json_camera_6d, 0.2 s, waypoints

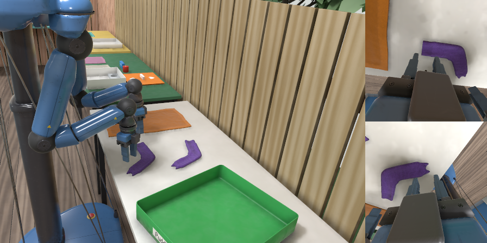R -224 146 1253, -3 90 44, -48 37 -79, 40. L -217 40 1475, 4 91 40, 46 34 -82, 40. Base. Camera 1557, 7 -90 -43
{"right": {"position": [-0.224, 0.146, 1.253], "rotation": [0.875, 0.240, -0.420, -0.483, 0.375, -0.791], "gripper": 0.040}, "left": {"position": [-0.217, 0.040, 1.475], "rotation": [0.885, -0.218, 0.411, 0.463, 0.341, -0.818], "gripper": 0.040}, "base": [0.000, 0.000, 0.000]}

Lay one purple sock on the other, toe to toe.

{"right": {"position": [-0.225, 0.162, 1.260], "rotation": [0.875, 0.240, -0.420, -0.483, 0.375, -0.791], "gripper": 0.040}, "left": {"position": [-0.219, 0.057, 1.483], "rotation": [0.885, -0.217, 0.411, 0.464, 0.341, -0.818], "gripper": 0.040}, "base": [0.000, 0.000, 0.000]}
